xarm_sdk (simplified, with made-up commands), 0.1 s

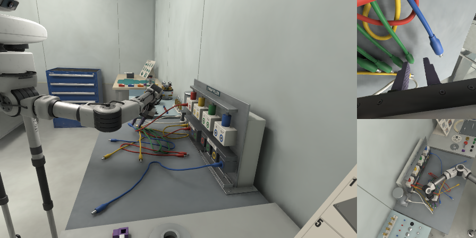R 580 350 839, -48 9 -87, -79 -47 39, 29. Base. Camera 926 -680 1240, -10 94 -32, 99 13 5
arm.set_servo_cartesian([579.8, 349.6, 839.0, 155.9, 17.0, -67.0])
arm.set_gripper_position(226)
base.move(0.0, 0.0, 0.0)

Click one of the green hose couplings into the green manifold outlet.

arm.set_servo_cartesian([580.2, 347.7, 832.6, 165.8, 19.0, -61.0])
